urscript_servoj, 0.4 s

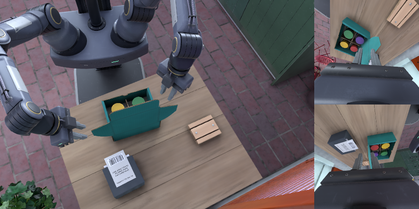R joints 5 49 41 48 -22 89 -69, 596 -75 216, -3 47 -88, -100 -6 0, 25. L joints 2 18 8 78 -10 75 -48, 513 226 232, 17 -22 -96, 80 60 0, 25. Torso joints 416. Base. Camera 901 82 1073, -39 11 -92, 19 98 4
servoj([0.0910, 0.8606, 0.7201, 0.8357, -0.3832, 1.5536, -1.2051]) # right
rq_move(198) # right
servoj([0.0321, 0.3124, 0.1321, 1.3671, -0.1825, 1.3055, -0.8318]) # left
rq_move(198) # left
set_torso([0.416])
set_base([0.000, 0.000, 0.0000])

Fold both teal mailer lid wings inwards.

servoj([0.0915, 0.8591, 0.7204, 0.8375, -0.3828, 1.5533, -1.2047]) # right
servoj([0.1098, 0.4824, 0.1867, 1.0786, -0.2009, 1.5364, -1.3310]) # left
